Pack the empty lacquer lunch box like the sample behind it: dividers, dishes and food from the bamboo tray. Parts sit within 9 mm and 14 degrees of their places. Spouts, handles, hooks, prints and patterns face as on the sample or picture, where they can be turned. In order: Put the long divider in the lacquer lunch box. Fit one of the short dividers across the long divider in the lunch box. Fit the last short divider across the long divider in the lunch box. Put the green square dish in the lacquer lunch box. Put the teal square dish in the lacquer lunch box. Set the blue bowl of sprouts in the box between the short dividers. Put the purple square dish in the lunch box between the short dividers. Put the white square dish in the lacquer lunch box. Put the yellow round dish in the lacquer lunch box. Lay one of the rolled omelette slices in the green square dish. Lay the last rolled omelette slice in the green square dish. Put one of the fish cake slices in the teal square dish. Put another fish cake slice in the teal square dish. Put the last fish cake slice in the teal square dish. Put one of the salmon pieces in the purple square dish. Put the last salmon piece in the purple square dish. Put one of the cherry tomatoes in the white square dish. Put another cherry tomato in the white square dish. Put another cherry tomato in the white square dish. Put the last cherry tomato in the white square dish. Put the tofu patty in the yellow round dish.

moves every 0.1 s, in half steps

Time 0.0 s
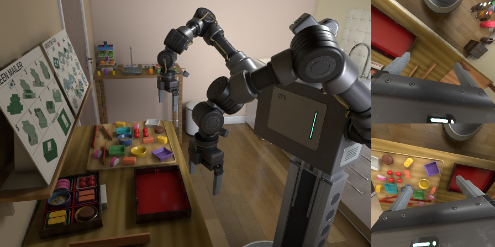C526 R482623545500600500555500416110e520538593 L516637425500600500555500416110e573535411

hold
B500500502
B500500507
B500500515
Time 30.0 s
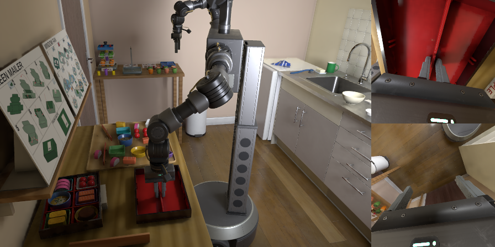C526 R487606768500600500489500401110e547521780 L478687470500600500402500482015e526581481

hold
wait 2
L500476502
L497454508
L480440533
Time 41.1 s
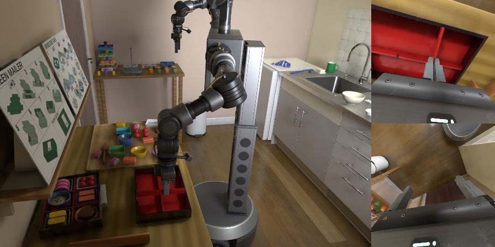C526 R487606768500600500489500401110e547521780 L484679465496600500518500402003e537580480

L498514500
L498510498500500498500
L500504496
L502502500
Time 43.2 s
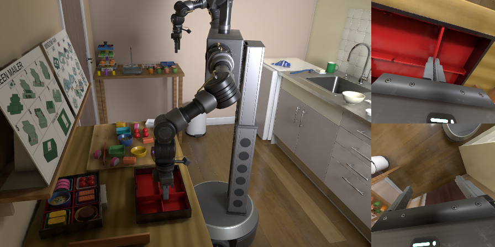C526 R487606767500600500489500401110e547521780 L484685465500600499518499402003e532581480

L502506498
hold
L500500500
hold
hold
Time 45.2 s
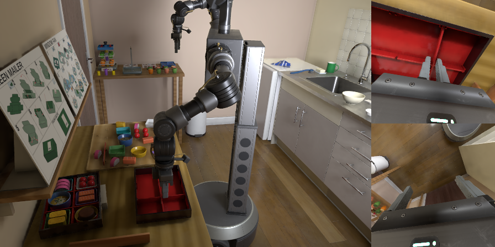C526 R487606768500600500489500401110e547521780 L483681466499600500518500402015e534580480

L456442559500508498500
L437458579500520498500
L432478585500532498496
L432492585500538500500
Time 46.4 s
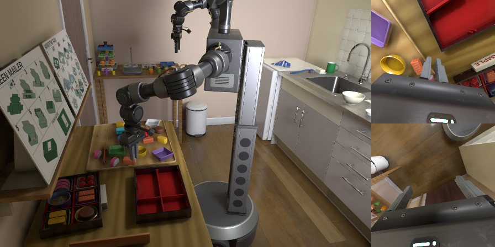C526 R487606768500600500489500401110e547521780 L445673515498600498447497415011e496579490

L436500583500542500500
L434500583500540500500
L434500585500540502500
L436500583500540502500
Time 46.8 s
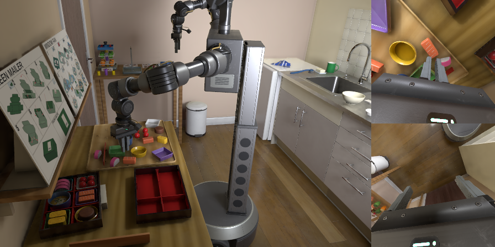C526 R487606768500600500489500401110e547521780 L432673532497600498425497434011e480578500

L436500583500540502500
L436500583498542502500
L438502583498542502500
L436502583500540502500
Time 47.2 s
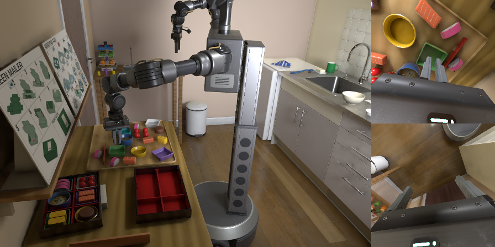C526 R487606768500600500489500401110e547521780 L419673549496600498409495458011e466578514

L434502583500538500500e438496585
L437500579500532502500
L441500574500524502500
L456502557500514502500
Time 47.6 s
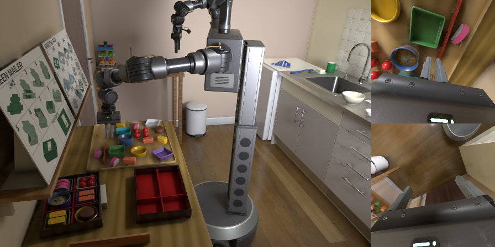C526 R487606768500600500489500401110e547521780 L407673565495600499403495478011e455578531

L469500540
L485500519500502500500
hold
hold
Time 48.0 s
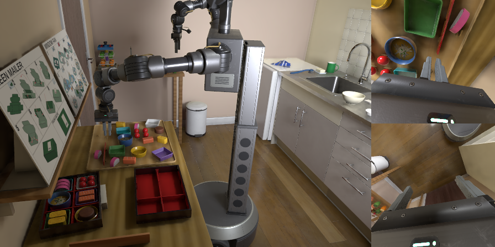C526 R487606768500600500489500401110e547521780 L404673569495600499402495480011e452579537

hold
hold
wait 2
L502504478
L503508454
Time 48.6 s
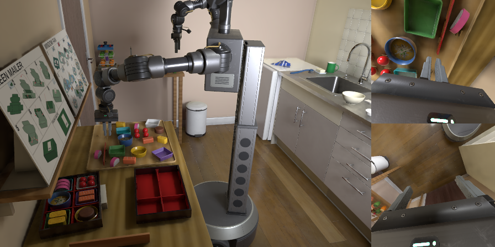C526 R487606768500600500489500401110e547521780 L404673569495600499402495480011e452579536

L505512427
L506516411
L507518403
L506522409e525506460
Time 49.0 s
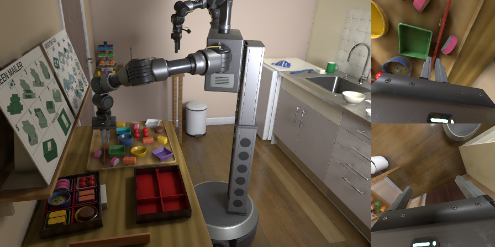C526 R487606768500600500489500401110e547521780 L405677551495600499402495480011e457581527

L505530431e516510475
L503538456
L501538480
L499534492
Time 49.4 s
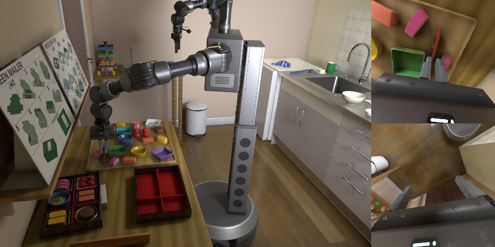C526 R487606768500600500489500401110e547521780 L405684541495600499402495480011e459584524

L500522500
L502514500
hold
L500502500
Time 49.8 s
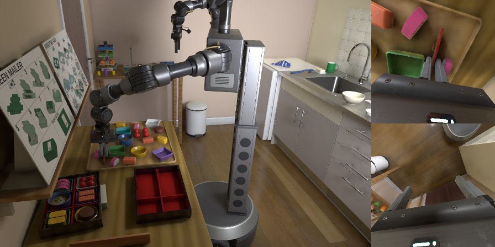C526 R487606768500600500489500401110e547521780 L405687541495600499402495480011e459586525

L500500500500502500489
hold
L500500500
hold
hold
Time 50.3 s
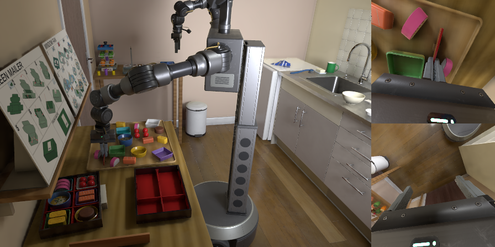C526 R487606768500600500489500401110e547521780 L406687541495600499402495480003e459586525

hold
L500478500
L506454496500498502500
L523432482500494502500
L546430467500488500500
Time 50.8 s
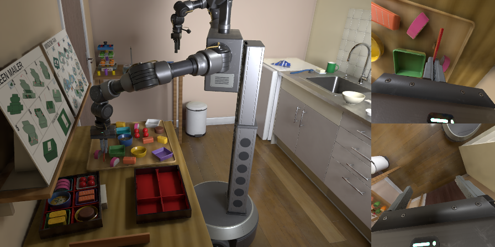C526 R487607768500600500489500401110e547521780 L407680540494600499402494479003e461581520

L555444458500478498500
L557468456500468498500
L553486460500462498500e543488455
L551494462502460498500
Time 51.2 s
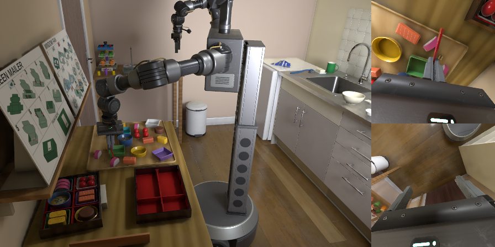C526 R487606768500600500489500401110e547521780 L418671531495600498409495460003e471577509

L551496462502460498500
L551498460502460498500
L551500460502462498500
L551500462502462498500
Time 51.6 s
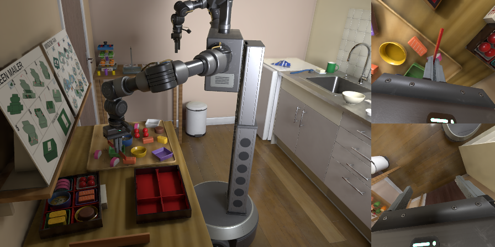C526 R487606768500600500489500401110e547521780 L427671524497600498421496439003e480577500

L551500462500462498500
L549500462500462498500
L551502460502460498500
L553502460502460500500
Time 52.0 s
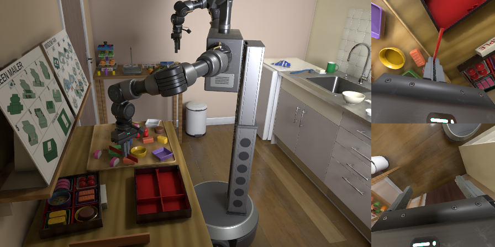C526 R487606768500600500489500401110e547521780 L437671516498600498440497420003e490578494

L551502462500462500500
L551502462500462500500
L551502462502460498500
L551502462502460498500
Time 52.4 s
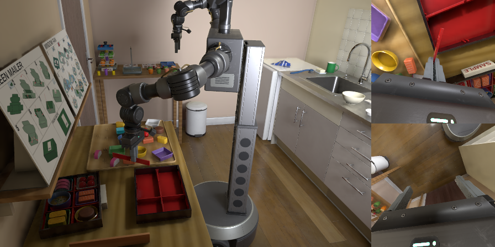C526 R487606768500600500489500401110e547521780 L448671508499600498465498406003e501579488

L549502462502462500500
L549502462502462500500
L551502460502460500500
L551502460500462500500
